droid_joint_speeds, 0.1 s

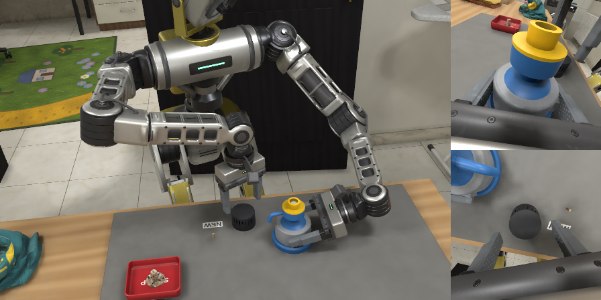R joints 97 21 -104 105 -86 78 -109, 389 -34 86, 0 0 -100, 20 -98 0, 78. L joints 48 24 -49 58 122 -83 87, 483 50 48, -26 -92 -29, -96 27 0, 84. Torso joints 330. Base. Camera 1223 -329 866, -78 25 -58, 34 94 -6

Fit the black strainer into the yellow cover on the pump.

[-0.10, -0.04, -0.07, -0.04, -0.11, -0.08, 0.02, 0.29, 0.00, 0.00, 0.00, 0.00, 0.00, 0.00, 0.00, 0.33, -0.001, 0.000, 0.000, 0.00]
